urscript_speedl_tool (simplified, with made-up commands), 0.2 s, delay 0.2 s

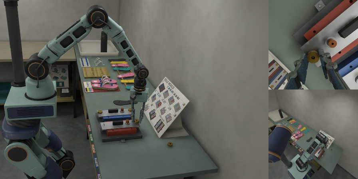R 72 738 1233, 0 100 -1, -99 0 16, 28. Base. Camera 1559, 3 41 91, 100 -8 0

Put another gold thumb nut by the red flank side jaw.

speedl(in_tool([0.000, 0.000, 0.000, -0.01, 0.00, 1.04]), a=5)
rq_move(214)
set_base([0.000, 0.000, 0.00])
